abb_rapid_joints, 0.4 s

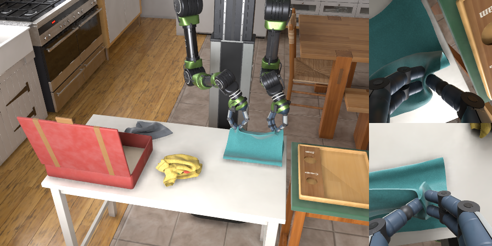R joints -36 6 112 23 -83 133, 444 83 158, 18 -1 -98, -11 -99 -1, 2, tips 0 -18 144, 12 0 145, -12 0 144. L joints 0 -11 129 -32 -83 -129, 439 279 157, 18 0 -98, 58 81 11, 1, tips 0 2 144, 12 -16 146, -12 -17 145. Torso joints 653. Base. Camera 2021 172 1232, -81 -18 -56, -20 98 -1
T_ROB_R: MoveAbsJ [-36.0,6.5,111.5,23.3,-82.7,133.4], vmax, fine, tool0;
T_ROB_R: g_MoveTo 1.6;
T_ROB_R: Set_thumb [0.0,-18.5,143.7];
T_ROB_R: Set_index [11.5,0.4,145.2];
T_ROB_R: Set_middle [-11.5,0.0,144.3];
T_ROB_L: MoveAbsJ [-0.1,-11.1,129.2,-31.9,-82.9,-129.1], vmax, fine, tool0;
T_ROB_L: g_MoveTo 1.1;
T_ROB_L: Set_thumb [0.0,1.7,143.6];
T_ROB_L: Set_index [11.5,-15.8,145.6];
T_ROB_L: Set_middle [-11.5,-17.2,144.7];
Set_torso [652.5];
Set_base [0.0,0.0,0.0];

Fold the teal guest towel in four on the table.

T_ROB_R: MoveAbsJ [-36.0,6.3,111.8,23.2,-82.7,133.5], vmax, fine, tool0;
T_ROB_R: g_MoveTo 0.0;
T_ROB_R: Set_thumb [0.0,9.2,129.7];
T_ROB_R: Set_index [11.5,-20.6,132.7];
T_ROB_R: Set_middle [-11.5,-19.0,133.1];
T_ROB_L: MoveAbsJ [-0.1,-11.3,129.5,-32.0,-82.9,-129.1], vmax, fine, tool0;
T_ROB_L: g_MoveTo 0.0;
T_ROB_L: Set_thumb [0.0,-23.3,125.8];
T_ROB_L: Set_index [11.5,8.4,135.5];
T_ROB_L: Set_middle [-11.5,1.5,137.1];
Set_base [-5.0,0.0,0.0];
